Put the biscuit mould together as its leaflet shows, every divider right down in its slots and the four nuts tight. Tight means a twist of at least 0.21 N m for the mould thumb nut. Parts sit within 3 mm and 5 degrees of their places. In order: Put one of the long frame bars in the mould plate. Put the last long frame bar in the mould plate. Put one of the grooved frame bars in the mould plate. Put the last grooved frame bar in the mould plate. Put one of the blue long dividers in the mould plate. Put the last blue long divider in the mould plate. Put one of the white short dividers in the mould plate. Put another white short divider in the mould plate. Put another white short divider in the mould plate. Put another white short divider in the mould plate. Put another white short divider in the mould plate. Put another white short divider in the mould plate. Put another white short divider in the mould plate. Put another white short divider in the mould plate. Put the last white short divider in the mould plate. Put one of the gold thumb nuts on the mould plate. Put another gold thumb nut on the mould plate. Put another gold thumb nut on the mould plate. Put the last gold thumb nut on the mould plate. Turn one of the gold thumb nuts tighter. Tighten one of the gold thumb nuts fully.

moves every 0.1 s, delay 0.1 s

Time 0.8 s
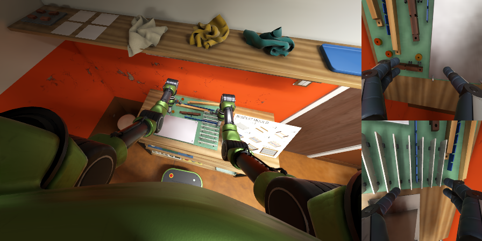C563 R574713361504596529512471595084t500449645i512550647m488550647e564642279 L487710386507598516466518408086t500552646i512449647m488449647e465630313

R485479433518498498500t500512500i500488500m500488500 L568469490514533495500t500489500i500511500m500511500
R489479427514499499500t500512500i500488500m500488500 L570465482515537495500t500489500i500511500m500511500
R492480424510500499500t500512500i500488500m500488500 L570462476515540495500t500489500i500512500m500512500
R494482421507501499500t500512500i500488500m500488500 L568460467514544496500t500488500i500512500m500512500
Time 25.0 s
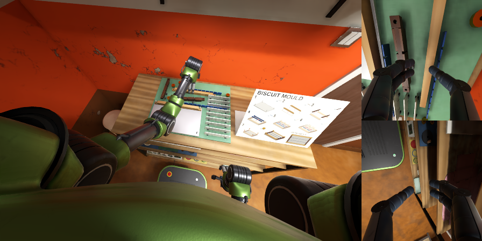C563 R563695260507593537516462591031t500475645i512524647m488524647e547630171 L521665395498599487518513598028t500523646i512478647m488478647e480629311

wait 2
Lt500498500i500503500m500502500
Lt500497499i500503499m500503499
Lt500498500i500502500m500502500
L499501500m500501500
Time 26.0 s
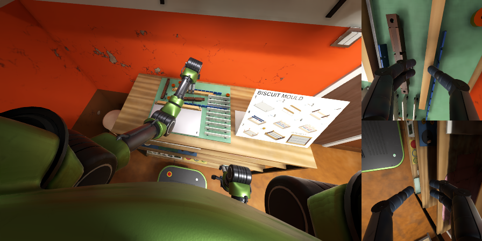C563 R563695260507593537516462591031t500475645i512524647m488524647e547630171 L521667395498599488518512598024t500521645i512480647m488480647e480629310

hold
L499503498
L499503496
L498503493t500502501
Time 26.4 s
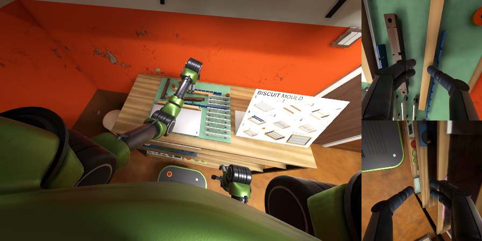C563 R563695260507593537516462591031t500475645i512524647m488524647e547630171 L521667396498599488518512598023t500520645i512480647m488480647e480629311

L498503491
L498503489
L498503488
L497503488
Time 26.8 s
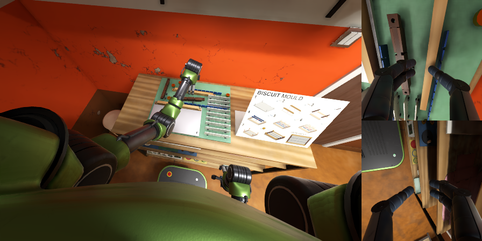C563 R563695260507593537516462591031t500475645i512524647m488524647e547630171 L521667394498599489519511598025t500522646i512480647m488480647e479630309

L497503488
L497503490t500499500
hold
L498502495
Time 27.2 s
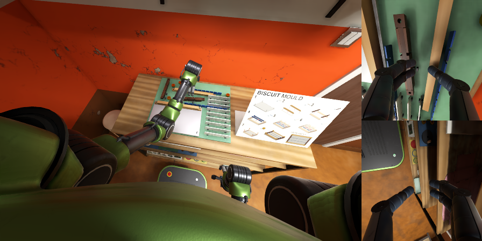C563 R563695260507593537516462591031t500475645i512524647m488524647e547630171 L520667391498599489519511598023t500521645i512480647m488480647e478632307

L499499497
L502497500502497500500
L507496502505494499500t500503501
L511496504509491499500
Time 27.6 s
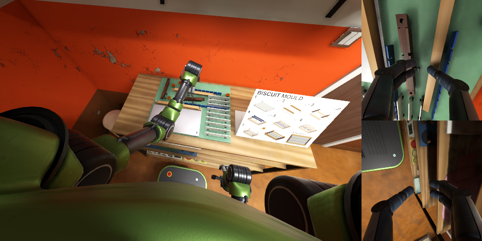C563 R563695260507593537516462591031t500475645i512524647m488524647e547630171 L520667391498599489517511598023t500520645i512480647m488480647e478632306

L513497505510490498500t500501500
L510498504508492499500
L506499503505494499500t500499500
L503500502503497500500
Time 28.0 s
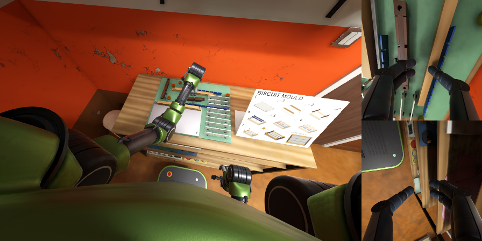C563 R563695260507593537516462591031t500475645i512524647m488524647e547630171 L524666392500600498508502600024t500522646i512480647m488480647e480633305

hold
hold
L500499499
hold
hold
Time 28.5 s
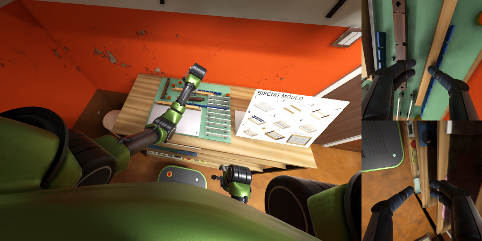C563 R563695260507593537516462591031t500475645i512524647m488524647e547630171 L524666393500600500506500600024t500521646i512480647m488480647e480633304

L495492501t500502500i500498500m500498500
L487486504500501500500
L470485511500503500500t500502500
L454489517500506500500
L441495522500507500500
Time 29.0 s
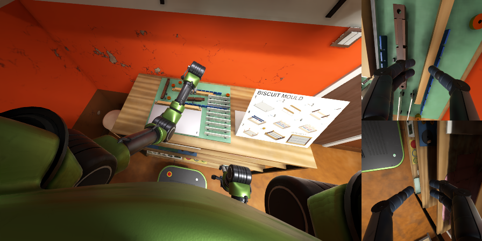C563 R563695260507593537516462591031t500475645i512524647m488524647e547630171 L522664394500600500507500600027t500522646i512478647m488478647e479633305

L438501523500507500500
L447506519500506500500
L462510513
L478509507500503500500
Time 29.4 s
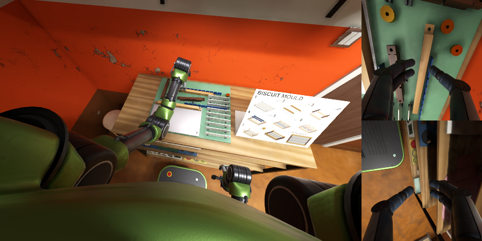C563 R563695260507593537516462591031t500475645i512524647m488524647e547630171 L504663401500600500514500599028t500523646i512478647m488478647e471634307

hold
L496502501
hold
hold
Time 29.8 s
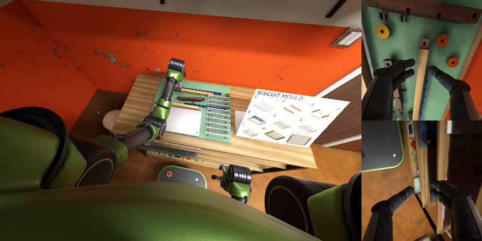C563 R563695260507593537516462591031t500475645i512524647m488524647e547630171 L499665403500600500517501599028t500523646i512478647m488478647e469635308

hold
L500506499
L500512499
L500518498
L500518499
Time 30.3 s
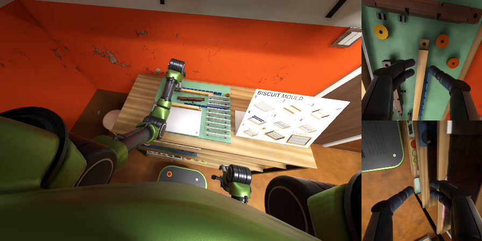C563 R563695260507593537516462591031t500475645i512524647m488524647e547630171 L499667403500600500517500599028t500523646i512478647m488478647e469635307

L500514499
L500507499501500499500
hold
hold
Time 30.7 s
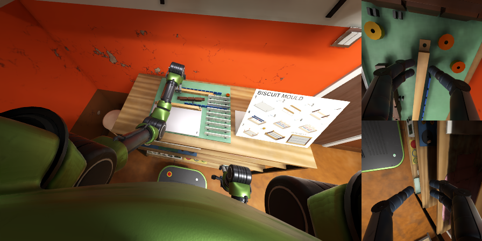C563 R563695260507593537516462591031t500475645i512524647m488524647e547630171 L499672403500600500517500599028t500523646i512478647m488478647e468636306

hold
Lt500495500i500505500m500505500
L499500498t500494500
L499499497t500494500i500505500m500505500
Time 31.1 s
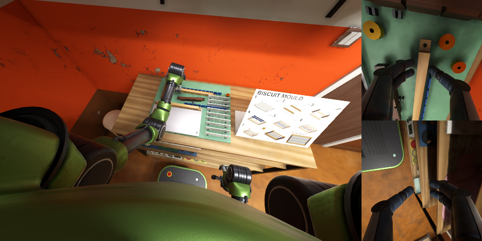C563 R563695260507593537516462591031t500475645i512524647m488524647e547630171 L499672403501600500517500599026t500522646i512479647m488479647e468636306

L499499495t500494500i500506500m500505500
L498498493500498500500t500499500i500506500m500506500
L498498490500497500500t500494497i500504498m500504498
L498499488500496500500t500483492i500511495m500511495
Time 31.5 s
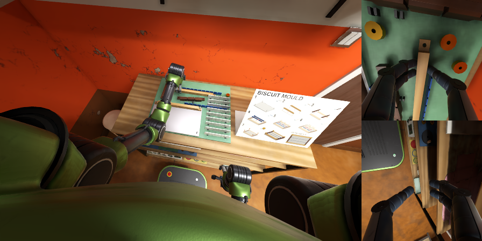C563 R563695260507593537516462591031t500475645i512524647m488524647e547630171 L499672402501600500517500599017t500518647i512484648m488484647e468637305

L498499486500495500500t500473486i500517491m500518491
L498499486500495500500t500473486i500521491m500521491
L498499488500495500500i500521491
L499499491500496500500m500521491
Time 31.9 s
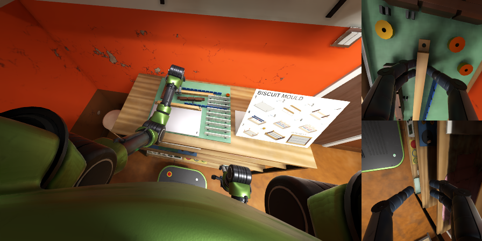C563 R563695260507593537516462591031t500475645i512524647m488524647e547630171 L498672398500600500512500599014t500515644i512484646m488484646e467639302

L500500493
Lt500475488
hold
hold
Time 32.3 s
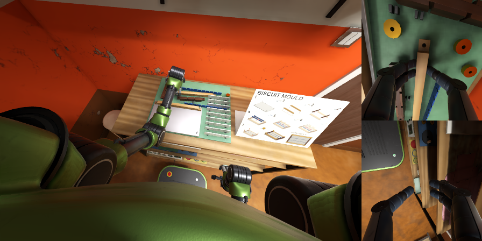C563 R563695260507593537516462591031t500475645i512524647m488524647e547630171 L498672396501600500508500600014t500515644i512484646m488484646e467640300

hold
Lt500487495i500511496m500511496
Lt500501500i500501500m500501500
Lt500501500i500499500m500499500
Lt500502500i500497500m500497500
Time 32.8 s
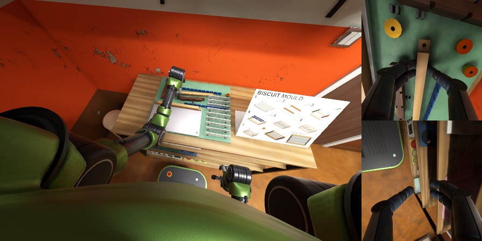C563 R563695260507593537516462591031t500475645i512524647m488524647e547630171 L498672396500600500508500600017t500517645i512483647m488483647e467640300

Lt500502500
hold
Li500499500m500499500
Lt500501500i500499500m500499500
L499496499t500501500
L499491499t500502500
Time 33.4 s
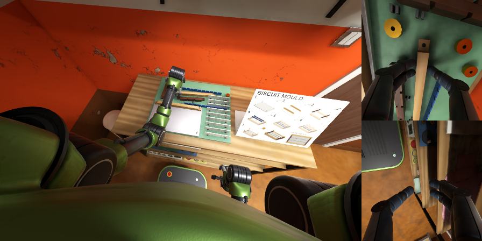C563 R563695260507593537516462591031t500475645i512524647m488524647e547630171 L498672396500600500508500600022t500520645i512480647m488480647e467640300

L499484499
L500478499
L509477498
L527482497
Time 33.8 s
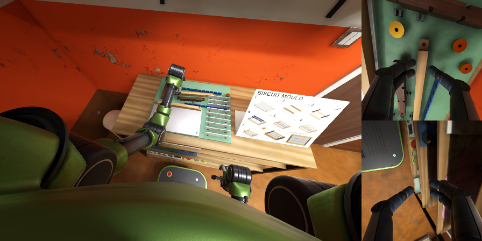C563 R563695260507593537516462591031t500475645i512524647m488524647e547630171 L498667396501600500508500600024t500521645i512480647m488480647e468639301

L548488494
L565492493500501500500
L567497492
L557503493
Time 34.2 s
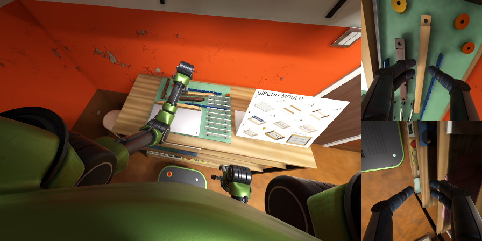C563 R563695260507593537516462591031t500475645i512524647m488524647e547630171 L512664394500600500509500600024t500521645i512480647m488480647e473637303

L539507494
L520506496500500500500
hold
L502500499
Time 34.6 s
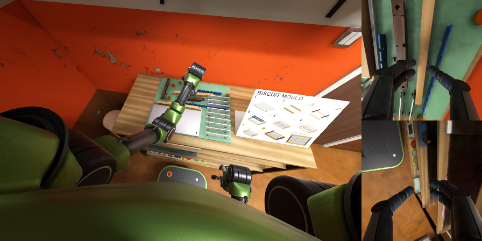C563 R563695260507593537516462591031t500475645i512524647m488524647e547630171 L524665393500600500509500600024t500521645i512480647m488480647e480634304

hold
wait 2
L499505500
L499511500
L498516500
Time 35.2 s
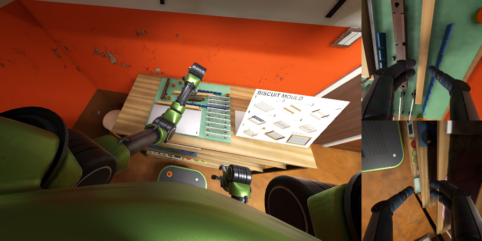C563 R563695260507593537516462591031t500475645i512524647m488524647e547630171 L525666393500600500509500600024t500521645i512480647m488480647e480633304

L499516499
L499512499
hold
hold
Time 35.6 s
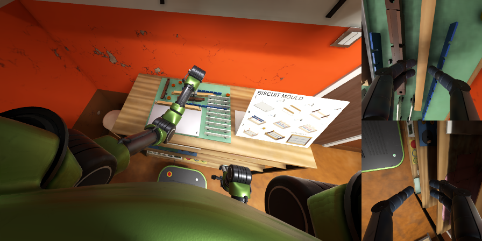C563 R563695260507593537516462591031t500475645i512524647m488524647e547630171 L525670393500600500509500600024t500521645i512480647m488480647e480634303

hold
hold
Lt500497501i500505500m500505500
Lt500496501
Lt500495500i500506500m500505500
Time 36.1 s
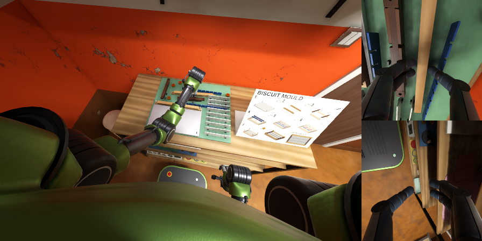C563 R563695260507593537516462591031t500475645i512524647m488524647e547630171 L525671393500600500509500600023t500521645i512481647m488481647e479634303

Lt500494500i500506500m500506500
Lt500494497i500505498m500505498
Lt500484493i500512495m500512495
Lt500475487i500519491m500519491
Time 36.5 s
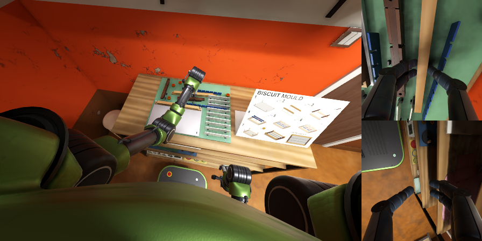C563 R563695260507593537516462591031t500475645i512524647m488524647e547630171 L525671393500600500509500600016t500518646i512485647m488485647e479634303

Lt500474486i500521490m500521490
L499497499t500474487i500522490
L499489499m500522490
L499479499t500475488
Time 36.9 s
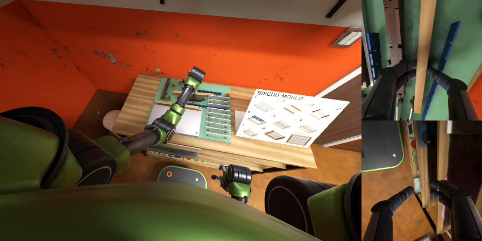C563 R563695260507593537516462591031t500475645i512524647m488524647e547630171 L524671393500600500509500600014t500516644i512485647m488485647e479634303

L498464497
L496454492
L487457476
L478468459499501500500
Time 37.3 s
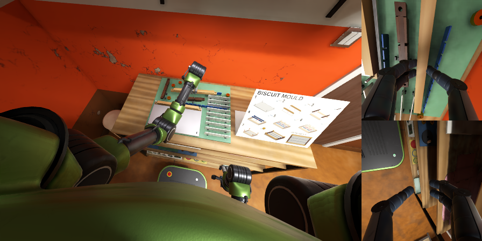C563 R563695260507593537516462591031t500475645i512524647m488524647e547630171 L524661392500600500509500600014t500516644i512485647m488485647e480633304

L469483443498502501500
L465492435497503501500
L463497431497503501500
L463499430497503500500
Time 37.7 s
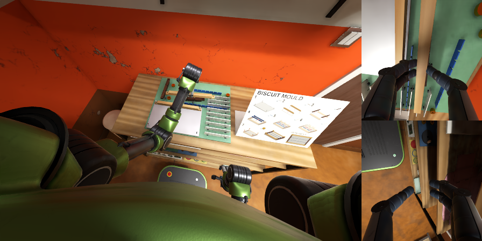C563 R563695260507593537516462591031t500475645i512524647m488524647e547630171 L515655376500600499511501599014t500516644i512485647m488485647e476640296

L462500429497502500500
L462501429497502501500
L462501429497503501500
L463501430497503501500
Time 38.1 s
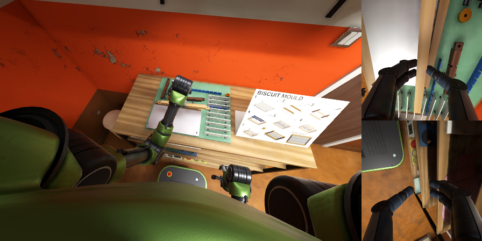C563 R563695260507593537516462591031t500475645i512524647m488524647e547630171 L504655355500600497513503599014t500516644i512485647m488485647e467649281

L464501432497503501500
L466503437497502501500
L473506449497502501500
L480510463
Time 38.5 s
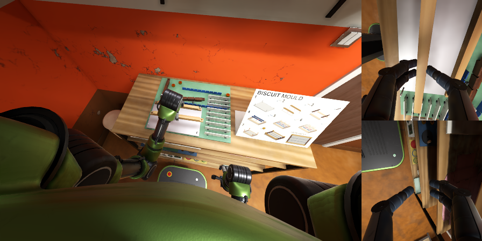C563 R563695260507593537516462591031t500475645i512524647m488524647e547630171 L494656335499600495516505599014t500516644i512485647m488485647e457654266

L488509478
hold
L497503495
Lt500476488i500523489m500522489
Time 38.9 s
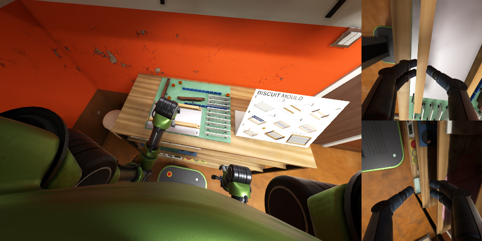C563 R563695260507593537516462591031t500475645i512524647m488524647e547630171 L490658328499600494517507598014t500516644i512485647m488485647e452655257

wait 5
L500500500
hold
hold
L499500496
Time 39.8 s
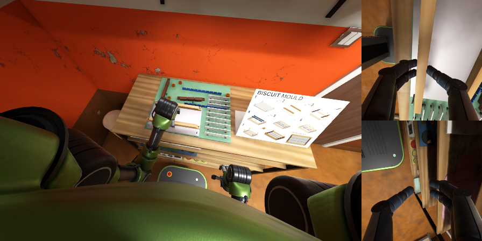C563 R563695260507593537516462591031t500475645i512524647m488524647e547630171 L490659328498600493517507598014t500516644i512485647m488485646e452655256

L498500492
L497501489
L497501489500501500500
L497500490
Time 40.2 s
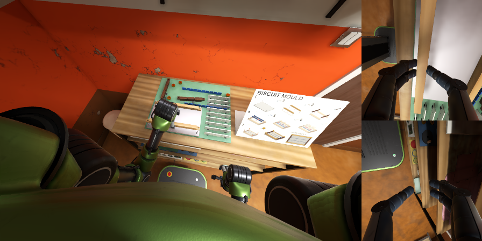C563 R563695260507593537516462591031t500475645i512524647m488524647e547630171 L489659326498600493517507598014t500516644i512485647m488485646e451655255

L498500493
L499500495t500477489
L499501497
L500503498
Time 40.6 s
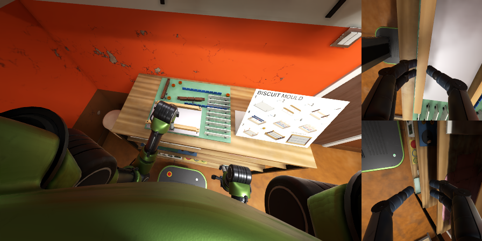C563 R563695260507593537516462591031t500475645i512524647m488524647e547630171 L489659324498600493518507598014t500516644i512485647m488485646e449655253

L500504499
L500506500
L500506500
L499505500
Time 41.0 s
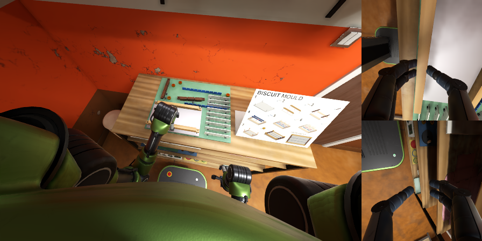C563 R563695260507593537516462591031t500475645i512524647m488524647e547630171 L489661323498600493518507598014t500516644i512485647m488485646e449655252

hold
hold
L500500500
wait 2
L500501500
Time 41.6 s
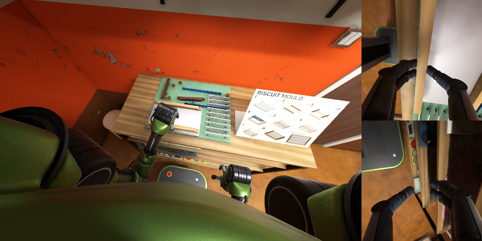C563 R563695260507593537516462591031t500475645i512524647m488524647e547630171 L489662323498600493518507598014t500516644i512485647m488485646e448655251

L500502500
L500504500
L500504500
L500504500
L501502501t500477490i500524488m500523489
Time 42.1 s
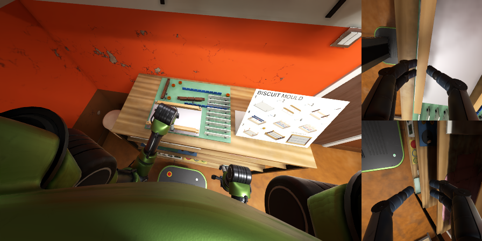C563 R563695260507593537516462591031t500475645i512524647m488524647e547630171 L489663323498600493518507598014t500516644i512485647m488485646e448655250

hold
L500502500
L499501499
L498501499
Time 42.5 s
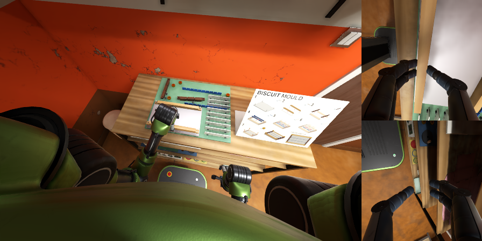C563 R563695260507593537516462591031t500475645i512524647m488524647e547630171 L489664324498600493518507598014t500516645i512485646m488485646e448655250

hold
hold
L500501500
L501502500
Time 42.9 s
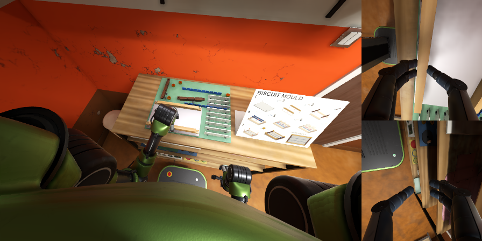C563 R563695260507593537516462591031t500475645i512524647m488524647e547630171 L488664323498600493518507598014t500517645i512486646m488486646e447655249

L501503500
hold
hold
hold
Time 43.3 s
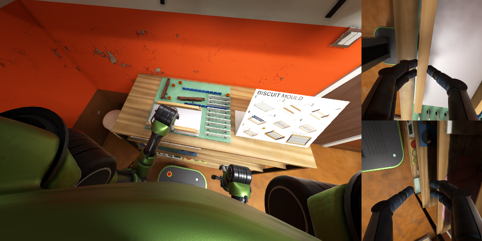C563 R563695260507593537516462591031t500475645i512524647m488524647e547630171 L489665323498600493518507598014t500517645i512486646m488486646e447655249

hold
L500501500
L500503499
L500504499
L500505499
L500506499
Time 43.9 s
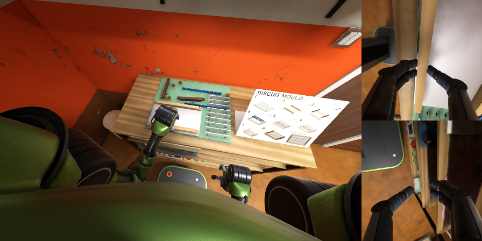C563 R563695260507593537516462591031t500475645i512524647m488524647e547630171 L489666323498600493518507598014t500517645i512486646m488486646e447655249

L500506499501500499500
L500506499
L500506499
L500506499
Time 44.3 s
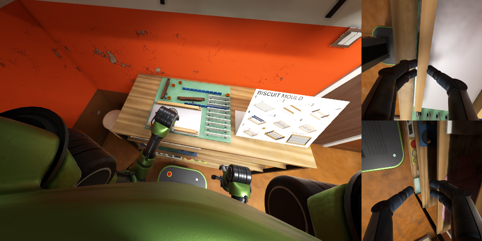C563 R563695260507593537516462591031t500475645i512524647m488524647e547630171 L489668323499600494518506598014t500517645i512486646m488486646e446654247

L500506500
L500505500
L500504500
hold
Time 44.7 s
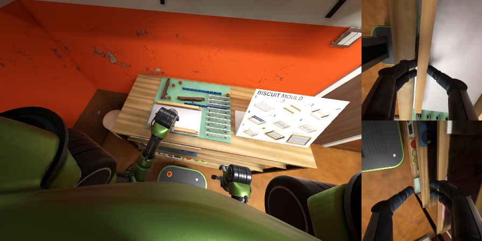C563 R563695260507593537516462591031t500475645i512524647m488524647e547630171 L489669323499600494518506598014t500517645i512486646m488486646e445654246

hold
L500500500500500500500
hold
hold
hold
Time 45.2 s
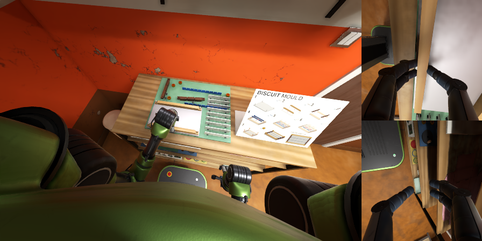C563 R563695260507593537516462591031t500475645i512524647m488524647e547630171 L489669323499600495518505598014t500517645i512486646m488486646e445654246

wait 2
Lt500478490i500520490m500520491
Lt500490496i500510496m500509496
Lt500501500i500499500m500499500
Lt500502500i500498500m500498500
Lt500503500i500497500m500497500
Lt500503500i500497500m500497500
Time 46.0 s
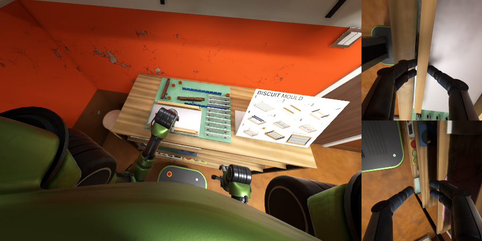C563 R563695260507593537516462591031t500475645i512524647m488524647e547630171 L489669323499600494518506598019t500519645i512483647m488483646e445654246

Lt500504500i500495500m500495500
hold
hold
hold
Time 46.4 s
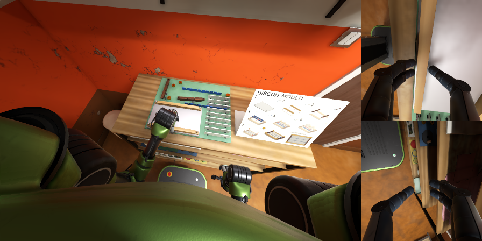C563 R563695260507593537516462591031t500475645i512524647m488524647e547630171 L489669323499600494518506598027t500523645i512479647m488479646e445654246

hold
L500493500
L500485500
L500473500
L500465500
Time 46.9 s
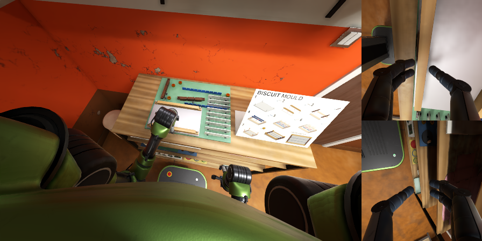C563 R563695260507593537516462591031t500475645i512524647m488524647e547630171 L489667323499600494518506598028t500523645i512478647m488478647e445654247

L501468503500499494500
L503479509500498484500
L504490513501497479500
L503496513501497478500
